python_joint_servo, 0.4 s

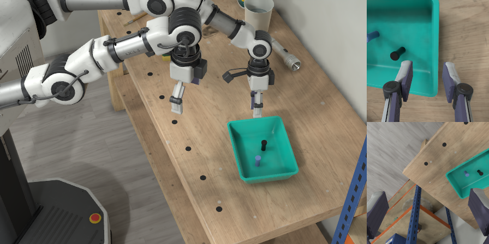R joints 118 -22 3 11 -112 24, 649 16 1291, 0 0 -100, 0 100 0, 96. L joints 108 12 45 13 -59 10, 744 322 982, 11 -24 -97, -45 85 -26, 38. Torso joints 722. Camera 1069 -918 2363, -28 60 -75, 92 40 -2
right.servo_j([2.052, -0.391, 0.055, 0.190, -1.957, 0.423])
right.gripper.move(0.096)
left.servo_j([1.880, 0.202, 0.793, 0.227, -1.027, 0.178])
left.gripper.move(0.038)
torso.move(0.722)

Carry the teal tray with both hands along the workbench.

left.servo_j([1.882, 0.232, 0.801, 0.257, -1.055, 0.196])
